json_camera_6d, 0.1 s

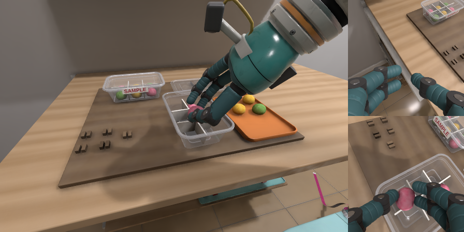R 40 -15 256, -52 47 71, 24 -72 65, 19, tips 0 -19 145, 12 17 146, -12 18 146. L -373 -42 159, 22 25 94, 94 21 -28, 12, tips 0 15 146, 12 -14 147, -12 -14 147. Base. Head -14 36. Camera 231, 0 -81 -59
{"right": {"position": [0.040, -0.015, 0.256], "rotation": [-0.822, -0.505, -0.263, 0.235, -0.722, 0.651], "gripper": 0.019, "thumb": [0.000, -0.019, 0.145], "index": [0.012, 0.017, 0.146], "middle": [-0.012, 0.018, 0.146]}, "left": {"position": [-0.373, -0.042, 0.159], "rotation": [0.270, -0.945, 0.183, 0.937, 0.214, -0.275], "gripper": 0.012, "thumb": [0.000, 0.015, 0.146], "index": [0.012, -0.014, 0.147], "middle": [-0.012, -0.014, 0.147]}, "base": [0.000, 0.000, 0.000], "head": [-0.249, 0.630]}

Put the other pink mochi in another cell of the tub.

{"right": {"position": [0.032, -0.006, 0.260], "rotation": [-0.821, -0.506, -0.263, 0.235, -0.720, 0.653], "gripper": 0.017, "thumb": [0.000, -0.018, 0.145], "index": [0.012, 0.017, 0.146], "middle": [-0.012, 0.016, 0.146]}, "left": {"position": [-0.372, -0.042, 0.159], "rotation": [0.270, -0.946, 0.182, 0.937, 0.214, -0.276], "gripper": 0.012, "thumb": [0.000, 0.015, 0.146], "index": [0.012, -0.014, 0.147], "middle": [-0.012, -0.013, 0.147]}, "base": [0.000, 0.000, 0.000], "head": [-0.250, 0.627]}
